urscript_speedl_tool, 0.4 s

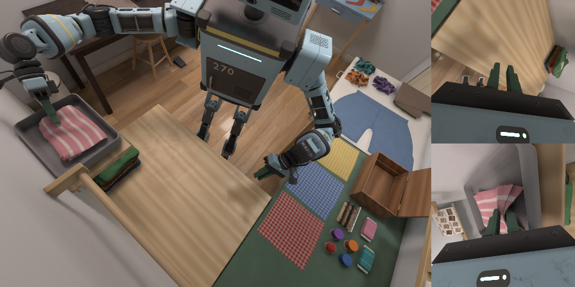R -431 574 355, 35 68 -65, -54 71 45, 14. L 292 768 268, -55 81 -20, -83 -51 22, 16. Base. Camera 1709, 12 87 47, 99 -14 0

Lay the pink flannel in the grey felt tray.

speedl(in_tool([0.000, -0.017, 0.000, 0.00, 0.00, 0.00]), a=5) # right
rq_move(202) # right
speedl(in_tool([0.000, 0.000, 0.000, 0.00, 0.00, 0.00]), a=5) # left
rq_move(219) # left
set_base([0.000, 0.000, 0.000])
